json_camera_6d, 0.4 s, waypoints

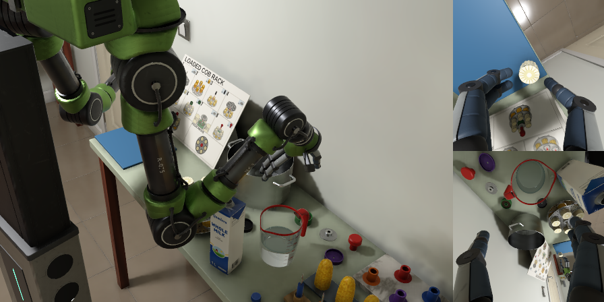R 167 46 1229, -12 58 81, -96 14 -24, 126, tips 0 -75 145, 12 74 147, -12 74 147. L -354 -163 1891, -4 82 57, 3 -57 82, 51, tips 0 35 146, 12 -34 146, -12 -34 147. Base. Camera 1902, 3 -82 -57
{"right": {"position": [0.167, 0.046, 1.229], "rotation": [0.254, 0.805, -0.536, -0.960, 0.143, -0.240], "gripper": 0.126, "thumb": [0.000, -0.075, 0.145], "index": [0.012, 0.074, 0.147], "middle": [-0.012, 0.074, 0.147]}, "left": {"position": [-0.354, -0.163, 1.891], "rotation": [-0.999, -0.046, 0.004, 0.029, -0.568, 0.822], "gripper": 0.051, "thumb": [0.000, 0.035, 0.146], "index": [0.012, -0.034, 0.146], "middle": [-0.012, -0.034, 0.147]}, "base": [0.000, 0.000, 0.000]}

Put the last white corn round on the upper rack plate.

{"right": {"position": [0.167, 0.046, 1.229], "rotation": [0.253, 0.806, -0.535, -0.960, 0.142, -0.241], "gripper": 0.126, "thumb": [0.000, -0.076, 0.146], "index": [0.012, 0.074, 0.147], "middle": [-0.012, 0.074, 0.147]}, "left": {"position": [-0.351, -0.145, 1.905], "rotation": [-0.999, -0.045, 0.003, 0.028, -0.569, 0.822], "gripper": 0.051, "thumb": [0.000, 0.035, 0.146], "index": [0.012, -0.034, 0.146], "middle": [-0.012, -0.034, 0.147]}, "base": [0.000, 0.000, 0.000]}
